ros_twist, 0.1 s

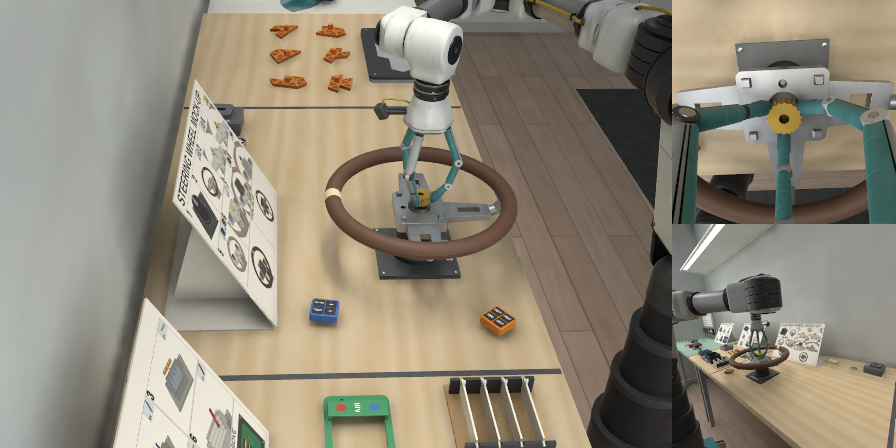R 401 -242 135, 0 0 -100, -57 -82 0, 28, tips 0 -21 198, 18 11 199, -18 10 199. Base. Camera 675 1003 957, -8 -81 -58, -100 8 2

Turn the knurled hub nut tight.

twist: {linear: {x: 0.004, y: -0.006, z: 0.009}, angular: {x: 0.00, y: 0.02, z: -1.97}}
gripper: {position: 0.014}
thumb: {thumb_x: 0.000, thumb_y: 0.000, thumb_z: 0.000}
index: {index_x: 0.000, index_y: 0.000, index_z: 0.000}
middle: {middle_x: 0.000, middle_y: 0.000, middle_z: 0.000}
cmd_vel: {linear: {x: 0.000, y: 0.000}, angular: {z: 0.00}}
